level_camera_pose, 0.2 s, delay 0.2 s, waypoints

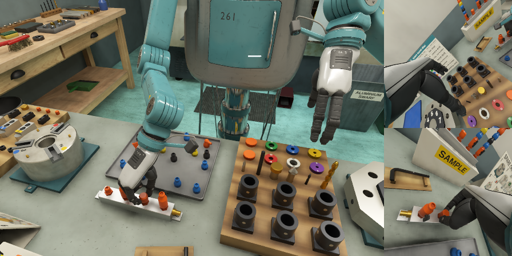R -133 480 325, 0 100 -1, -73 -1 -69, 7, tips 15 30 124, 16 59 126, 7 45 63. L 245 285 374, 0 100 0, 28 0 96, 96, tips 15 12 123, 21 -106 124, 4 -106 125. Base. Camera 533, -2 63 77, 100 2 0
R467620331500600499427499431007t500500500i500500500m500500500 L561571343500600500528500596096t500500500i500500500m500500500 B500500500

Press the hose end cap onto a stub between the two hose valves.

R467619331500600500427500431008t500499500i500502500 B499500500
